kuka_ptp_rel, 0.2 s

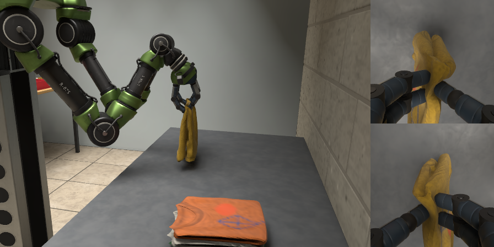R joints -25 28 121 -18 -105 -163, 555 -43 1031, 9 4 -99, -99 6 -9, 4, tips 0 -10 144, 12 11 146, -12 11 146. L joints -20 27 123 -15 -105 -167, 558 79 1032, 10 -3 -99, 99 4 10, 3, tips 0 10 143, 12 -10 145, -12 -10 145. Torso joints 548. Base. Camera 566 -1142 1268, -1 97 -26, 100 2 1

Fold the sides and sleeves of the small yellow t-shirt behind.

R: PTP_REL {A1 -0.29, A2 1.98, A3 0.71, A4 -1.01, A5 -1.10, A6 -1.13}
R: GRIP(0.0)
L: PTP_REL {A1 -0.12, A2 1.98, A3 0.68, A4 -0.48, A5 -1.09, A6 -0.69}
L: GRIP(0.0)
L: SET_thumb({thumb_x 0.0, thumb_y -1.0, thumb_z 0.3})
